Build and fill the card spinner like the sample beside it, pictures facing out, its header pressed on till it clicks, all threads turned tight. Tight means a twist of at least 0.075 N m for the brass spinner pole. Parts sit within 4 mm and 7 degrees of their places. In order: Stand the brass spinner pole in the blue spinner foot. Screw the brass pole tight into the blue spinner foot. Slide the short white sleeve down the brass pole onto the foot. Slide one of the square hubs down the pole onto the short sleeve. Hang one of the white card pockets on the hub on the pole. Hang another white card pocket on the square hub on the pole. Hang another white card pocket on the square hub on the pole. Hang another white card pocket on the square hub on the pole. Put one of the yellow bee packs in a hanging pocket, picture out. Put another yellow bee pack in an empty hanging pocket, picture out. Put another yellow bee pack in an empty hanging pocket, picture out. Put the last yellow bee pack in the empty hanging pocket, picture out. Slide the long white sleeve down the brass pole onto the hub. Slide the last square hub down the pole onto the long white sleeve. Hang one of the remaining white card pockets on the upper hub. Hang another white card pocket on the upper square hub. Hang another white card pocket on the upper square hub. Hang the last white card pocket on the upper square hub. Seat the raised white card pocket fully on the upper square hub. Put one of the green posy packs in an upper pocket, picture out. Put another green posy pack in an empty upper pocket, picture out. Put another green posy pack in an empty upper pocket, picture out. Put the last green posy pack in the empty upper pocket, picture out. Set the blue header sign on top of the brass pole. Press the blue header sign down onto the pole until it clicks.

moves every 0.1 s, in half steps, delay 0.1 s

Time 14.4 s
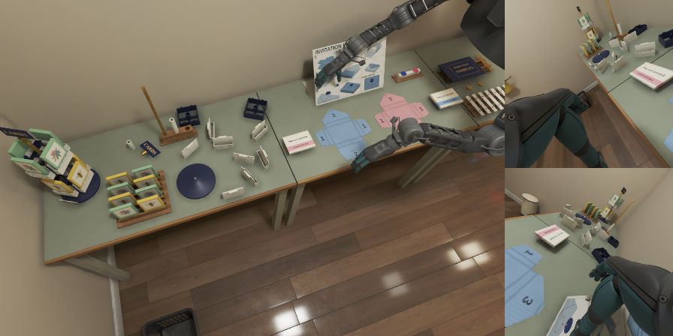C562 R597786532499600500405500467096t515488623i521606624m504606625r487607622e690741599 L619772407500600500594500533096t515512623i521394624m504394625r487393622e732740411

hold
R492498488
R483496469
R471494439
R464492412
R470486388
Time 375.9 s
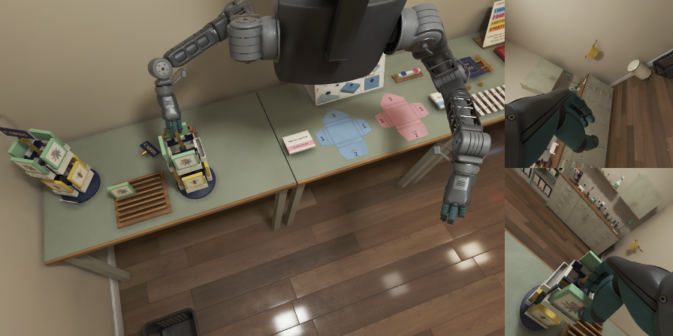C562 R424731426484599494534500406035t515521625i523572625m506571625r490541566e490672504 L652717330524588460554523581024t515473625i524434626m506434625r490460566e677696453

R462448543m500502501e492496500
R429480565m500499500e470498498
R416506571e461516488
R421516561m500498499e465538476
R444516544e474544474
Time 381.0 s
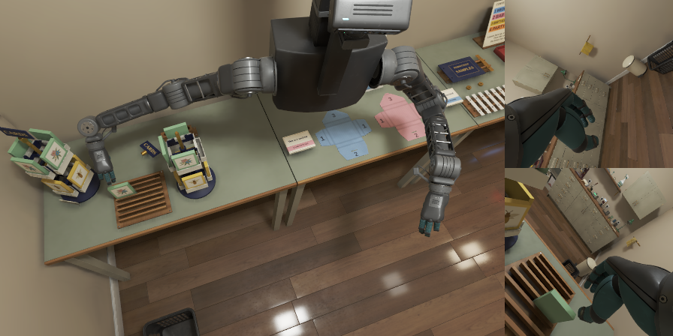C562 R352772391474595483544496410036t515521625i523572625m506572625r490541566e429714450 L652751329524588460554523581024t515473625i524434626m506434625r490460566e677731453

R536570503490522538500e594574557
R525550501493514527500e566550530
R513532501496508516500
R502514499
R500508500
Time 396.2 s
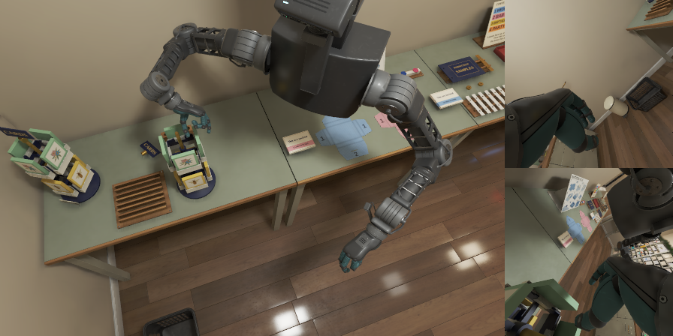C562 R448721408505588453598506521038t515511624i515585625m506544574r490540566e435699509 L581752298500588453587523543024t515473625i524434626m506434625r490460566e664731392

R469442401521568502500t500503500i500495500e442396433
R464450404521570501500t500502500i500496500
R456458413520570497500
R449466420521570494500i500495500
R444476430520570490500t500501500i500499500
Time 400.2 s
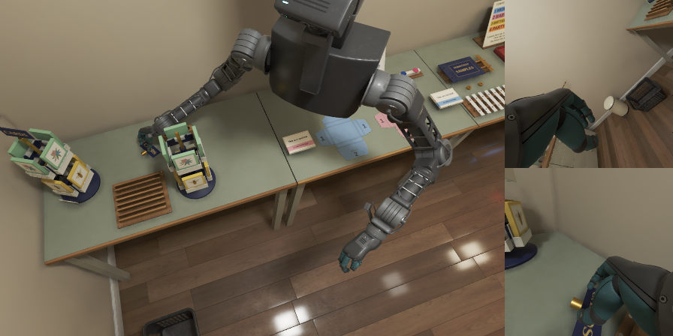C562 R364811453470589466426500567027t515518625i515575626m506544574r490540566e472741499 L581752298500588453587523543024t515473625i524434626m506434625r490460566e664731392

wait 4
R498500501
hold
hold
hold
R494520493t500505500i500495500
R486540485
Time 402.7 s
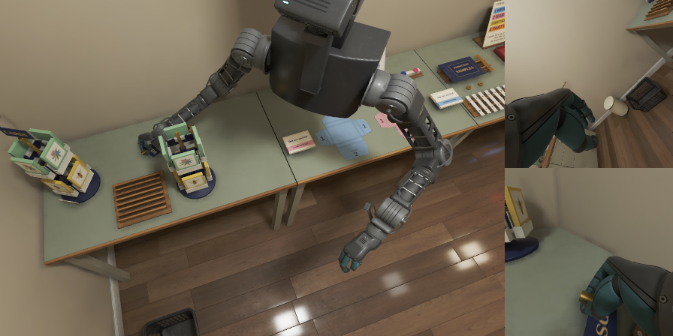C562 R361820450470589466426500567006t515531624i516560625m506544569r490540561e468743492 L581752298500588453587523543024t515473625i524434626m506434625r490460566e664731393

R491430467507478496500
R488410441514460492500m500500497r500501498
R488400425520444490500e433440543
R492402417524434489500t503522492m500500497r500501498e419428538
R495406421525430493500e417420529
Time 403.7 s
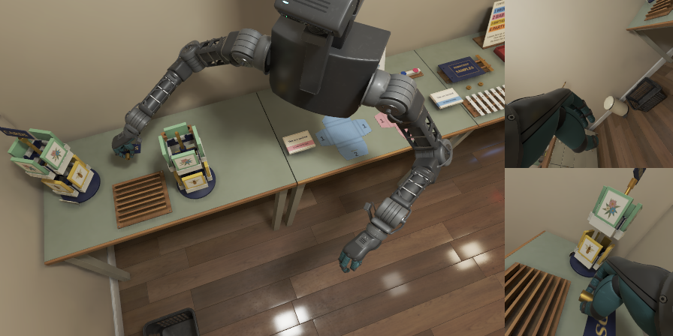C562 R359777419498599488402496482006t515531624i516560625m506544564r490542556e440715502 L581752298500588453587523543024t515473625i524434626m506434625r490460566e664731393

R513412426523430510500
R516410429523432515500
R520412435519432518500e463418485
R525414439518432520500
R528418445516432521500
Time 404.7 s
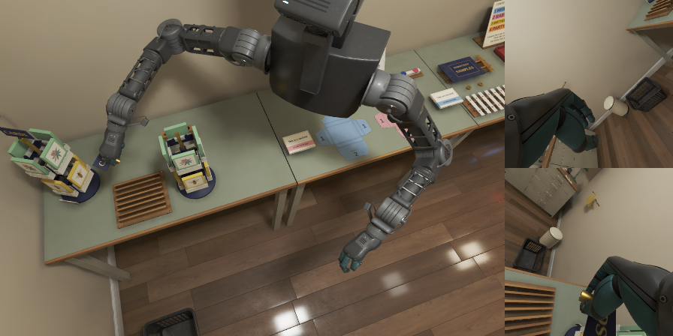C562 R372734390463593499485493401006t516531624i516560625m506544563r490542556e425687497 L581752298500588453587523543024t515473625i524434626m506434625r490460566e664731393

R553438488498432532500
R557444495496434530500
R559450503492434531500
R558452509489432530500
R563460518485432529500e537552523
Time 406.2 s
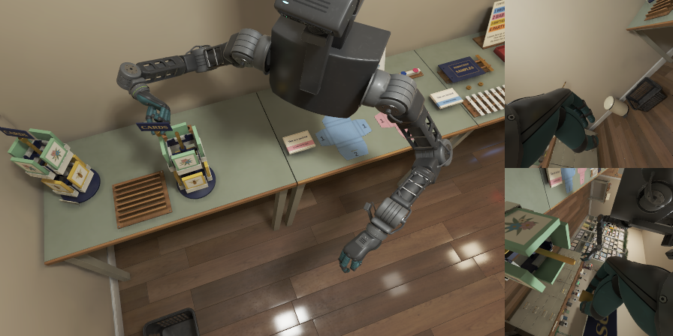C562 R419708404504532406600499504006t516531624i516560625m506544563r490542556e448722505 L581752298500588453587523543024t515473625i524434626m506434625r490460566e664731392

R544528540479456498500e514520492
R530530527487472497500e514514496
R516524514493486498500
R505516505
R501508502502498499500
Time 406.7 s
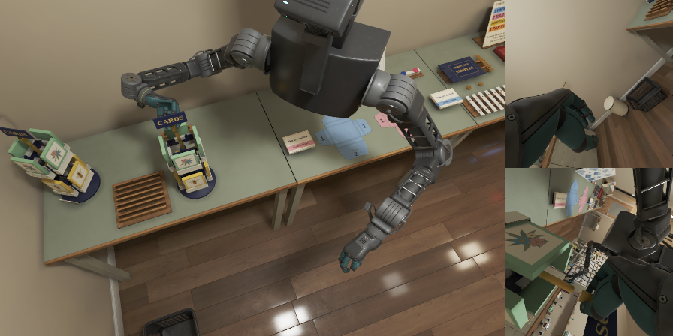C562 R428713411531518406595500531006t516531624i516560625m506544563r490542556e452727503 L581751298500588453587523543024t515473625i524434626m506434625r490460566e664731392

hold
hold
hold
R502502499
R502502499504500501500
R501504498507500502500
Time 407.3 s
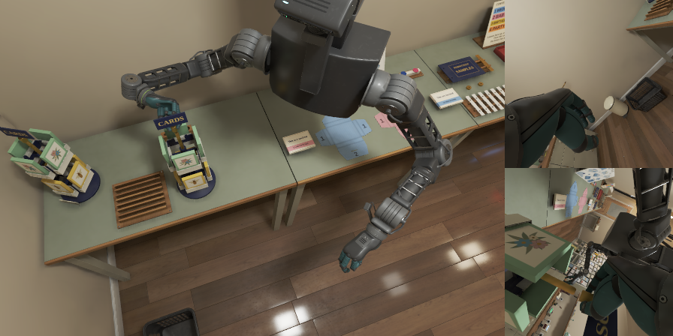C562 R428714411531519407595500532006t516531624i516560625m506544563r490542556e452727503 L581752298500588453587523543024t515473625i524434626m506434625r490460566e664731392

R501504498507498504500
R501506498507498504500
R502504499507498504500
R502504499507500502500
R502504499509500502500
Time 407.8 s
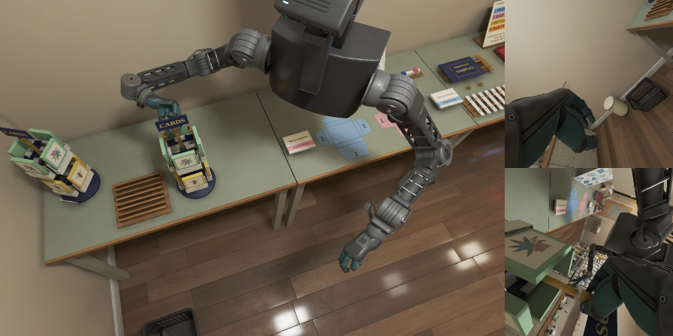C562 R429715411532526409594501533006t516531624i516560625m506544563r490542556e451725504 L581752298500588453587523543024t515473625i524434626m506434625r490460566e664731392

R502508499507500502500
R502510499
R502512499
R500510500t501522493i504479492m500501499r500501500
R500510500
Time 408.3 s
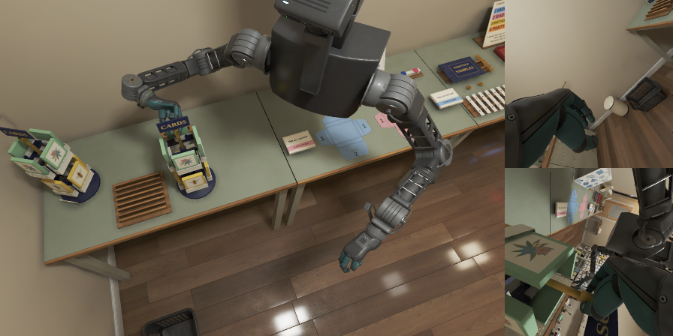C562 R429718411531529410594501533006t515531624i516560625m506544563r490542556e450725504 L581752298500588453587523543024t515473625i524434626m506434625r490460566e664731392

R500512500
R500512500
R500512500
R500500500t506521493
hold
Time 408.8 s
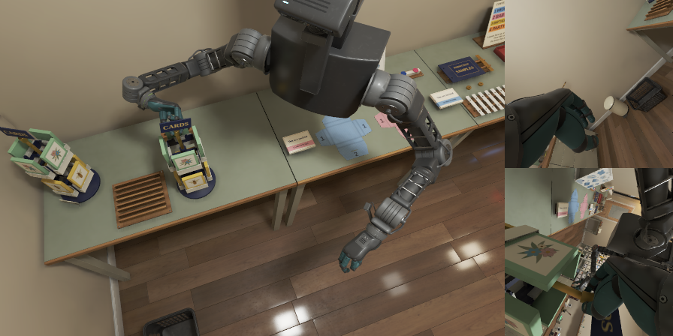C562 R429720411531529410594501533006t512532624i518561626m506545563r490543556e451726504 L581751298500588453587523543024t515473625i524434626m506434625r490460566e664731392

R500498500
hold
hold
hold
Rt505524490i502475489
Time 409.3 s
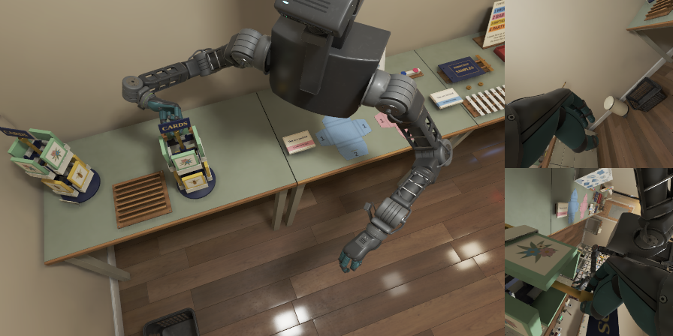C562 R429719411531529410594501533006t515532624i518561626m506545563r490543556e451726504 L581752298500588453587523543024t515473625i524434626m506434625r490460566e664731393

Rt506533484i504467482
R500502500t506535483i505466481
R500504500t506535483i506465481
hold
R501506502
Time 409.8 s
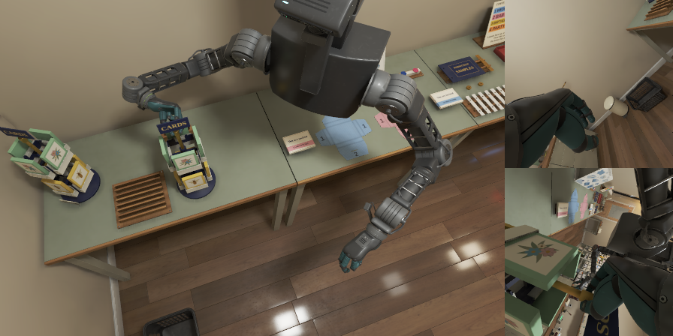C562 R429720410531529410594501533006t516532624i516560625m506545562r490543556e451726504 L581752298500588453587523543024t515473625i524434626m506434625r490460566e664731392

R501508502
R501508502
R501508502
R501510502
R501512502
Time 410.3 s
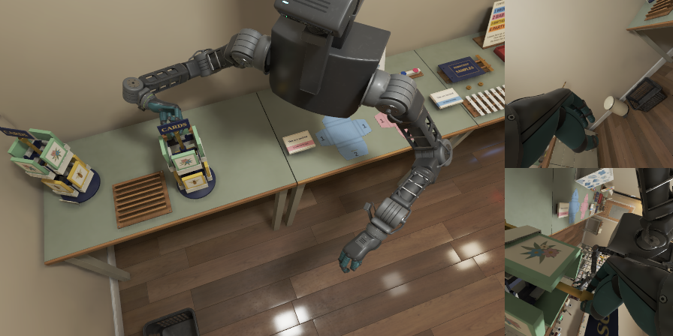C562 R429721410531529410594501533005t515532624i516560625m506545562r490543556e451726504 L581751298500588453587523543024t515473625i524434626m506434625r490460566e664731392

R501512502
R502514501
R502514501
hold
hold
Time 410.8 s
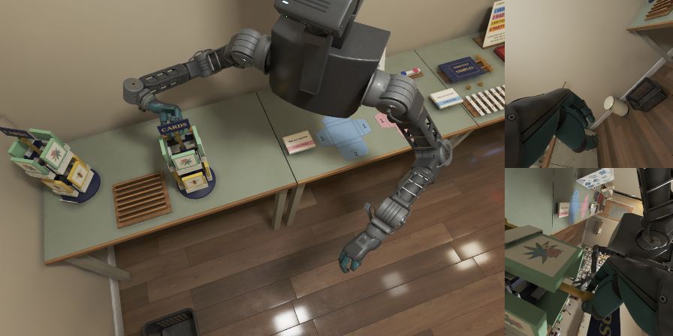C562 R429722410531529409594501533005t513533623i515560625m506545562r490543556e452727504 L581752298500588453587523543024t515473625i524434626m506434625r490460566e664731393

R501508502
R501504504
R503498503
R503494503
R501492502
R501492502
R501492504
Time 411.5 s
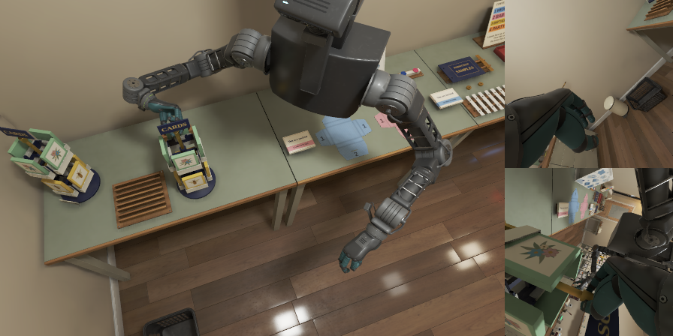C562 R429721410531530410595501533005t515533624i516560625m506545562r490543556e451726503 L581752298500588453587523543024t515473625i524434626m506434625r490460566e664731392

R501494504
R501494502
hold
hold
R501498504
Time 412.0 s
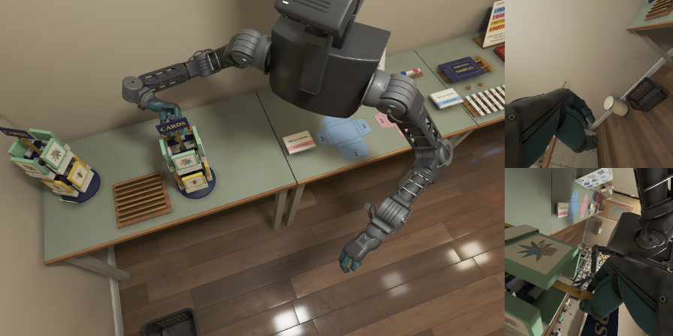C562 R429720410531530410594501533005t517532624i516560625m506545562r490543556e451726503 L581751298500588453587523543024t515473625i524434626m506434625r490460566e664731392

hold
R500500500
hold
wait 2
Rt502524491i504476490
Rt500506498i501494498
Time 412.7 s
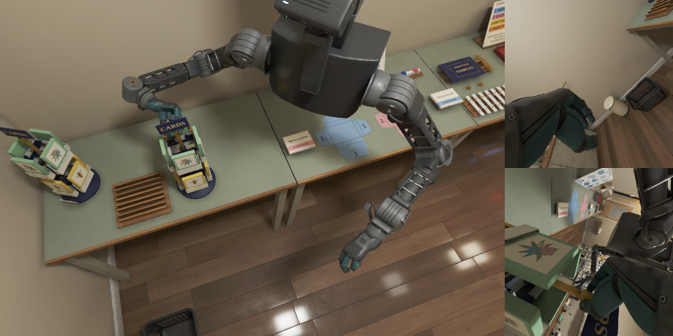C562 R429720410531530410594501533005t517532624i516560625m506545562r490543556e451726503 L581751298500588453587523543024t515473625i524434626m506434625r490460566e664731392

Rt500498500i499501500
Rt501497500i498503500
Rt501494500i499506500m500500501r500500501
Rt499493500i499508499m500498504r500498505
Rt498495500i499505499m500498508r500499505
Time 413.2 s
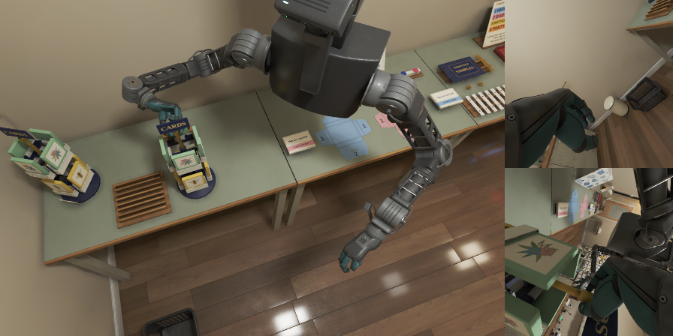C562 R429720410531529410594501533012t517528624i516564626m506545563r490543556e451726503 L581752298500588453587523543024t515473625i524434626m506434625r490460566e664731392

Rt498498500i499502500m500498508r500499505
R498498507i499501501m500500507r500499506
R492492525t500508499i501494499m500501503r500499504
R483482546t500513498i502489498m500501498r500500499
R468470565501498496500t500509498i501493498m500500497
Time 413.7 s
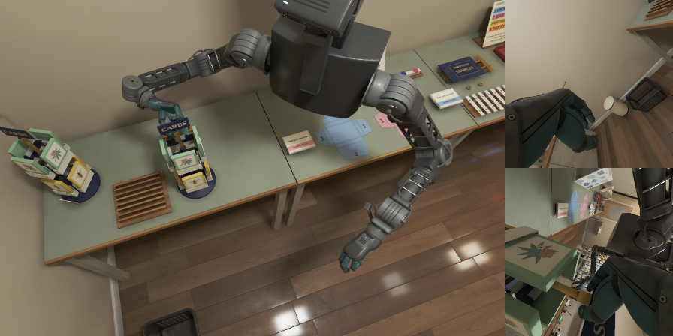C562 R428719412531529410594501533016t516525624i515568625m506543573r490541565e452726504 L581751298500588453587523543024t515473625i524434626m506434625r490460566e664731393

R455456562500494492500t499494501i499505501m500500502r500499502e477474506
R443440528496488485500m500500502e446460486
R440428485500486477500m500500502e423444467
R445420442515494477500m500500502e412426460
R459416418532506481500e418412464
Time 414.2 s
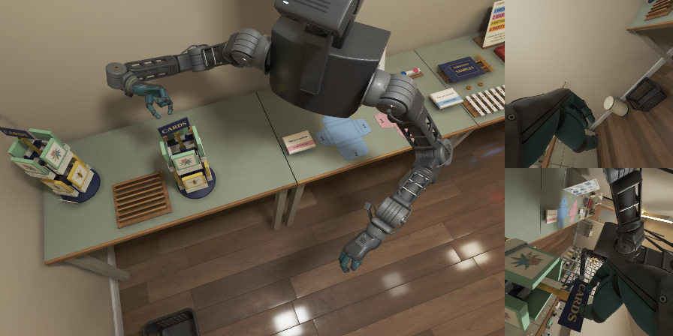C562 R417707421540525412592491539015t515525624i515568625m507543573r490540566e443719502 L581752298500588453587523543024t515473625i524434626m506434625r490460566e664731393

R476420411548518487500e432402477
R492426415559528490500e444396486
R501432421564530491500e456390489
R509434427563532487500e463386485
R517438433562532485500e470386479
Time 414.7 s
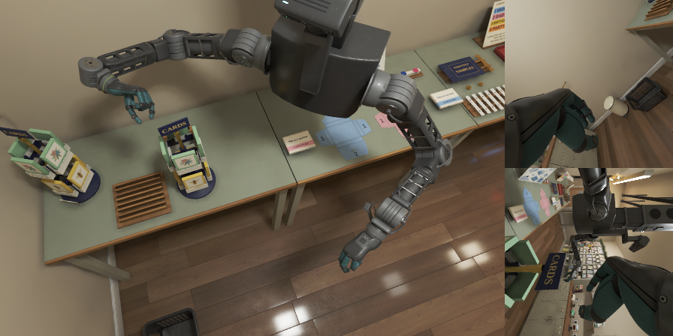C562 R411688401532555423593468516017t515524624i515569625m507543574r490540566e426693496 L581752298500588453587523543024t515473625i524434626m506434625r490460566e664731392

R525442439564532483500
R530446448561530479500
R530448459560530477500
R535454468560530476500
R537456475559530474500
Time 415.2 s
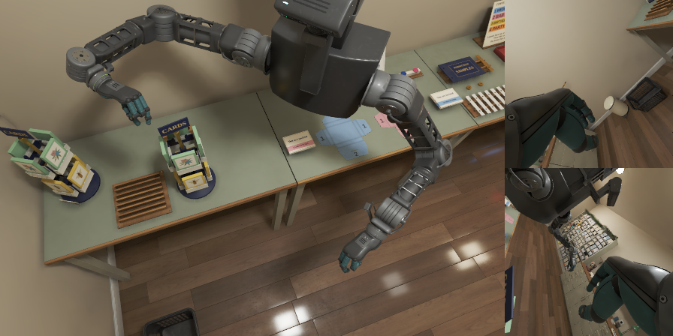C562 R417674388527585455585457470017t515524624i515569625m507543574r490540566e421665490 L581752298500588453587523543024t515473625i524434626m506434625r490460566e664731392

R539462485556530470500
R542468493556528468500
R544474503555526464500e502482491
R544480509554526463500e499496498
R542488516553526459500e498514509
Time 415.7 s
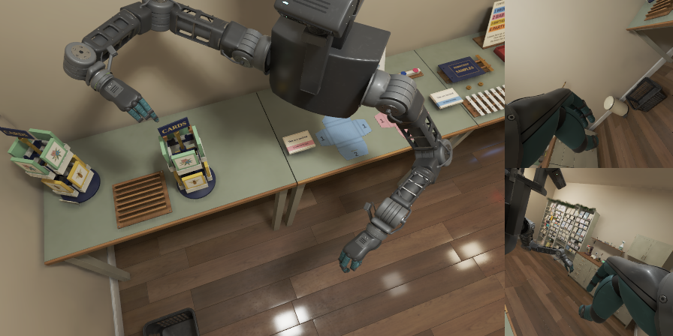C562 R428664386544589492562463431017t515524624i515569625m507543574r490540566e422652485 L581752298500588453587523543024t515473625i524434626m506434625r490460566e664731392

R541492520550526455500
R542502526547524452500
R541510530542524449500
R538518533538524448500
R539526535535524447500
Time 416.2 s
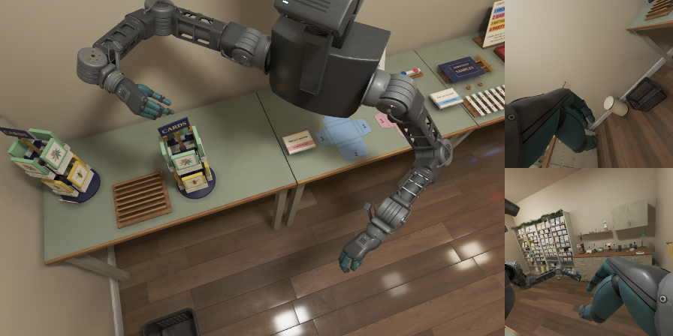C562 R440663393576563512532479408017t515524624i515569625m507543574r490540566e421663490 L581752298500588453587523543024t515473625i524434626m506434625r490460566e664730393

R539536537530522444500
R538552540526524441500
R534576542522522442500
R531592539517518450500e600624556
R522590527510510466500e581576546
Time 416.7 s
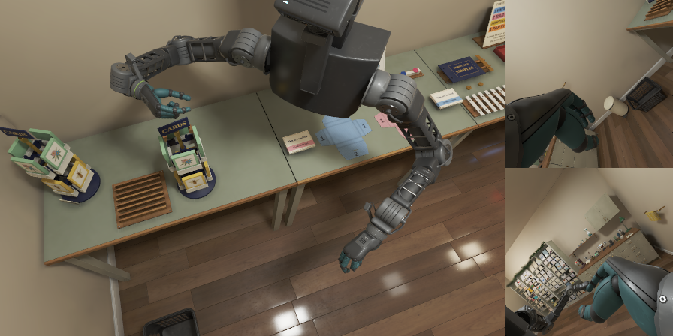C562 R450673402599516505506495400017t515524624i515569625m507543574r490540566e433707499 L581752298500588453587523543024t515473625i524434626m506434625r490460566e664730392

R511576516504506482500
R502554506
R501534502502500499500
R500516500
hold
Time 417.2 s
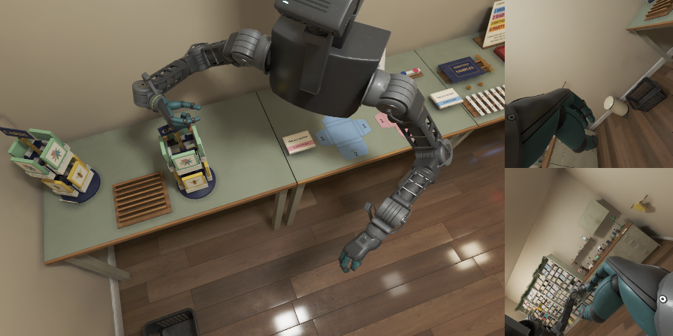C562 R453689406600499500500499400017t515524624i515569625m507543574r490540566e446719506 L581751298500588453587523543024t515473625i524434626m506434625r490460566e664731392

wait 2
R500500500
R501502502500498500500
R501504502500496500500
R499504502
R499504502500496500500
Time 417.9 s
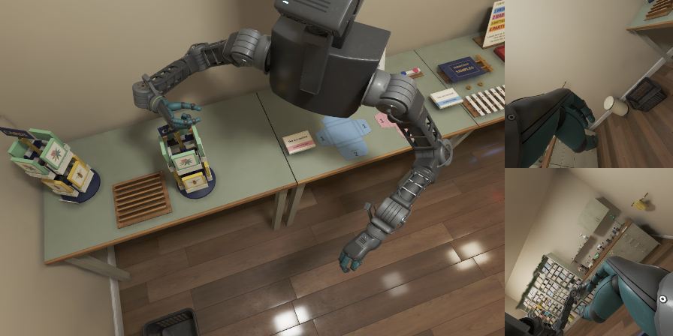C562 R453691406600500502502500400017t515524624i515569625m507543574r490540566e446719506 L581752298500588453587523543024t515473625i524434626m506434625r490460566e664731393

R499504504500496500500
R501504504500496500500
R501504504500496500500
R501504504500496500500
R499504504500496500500
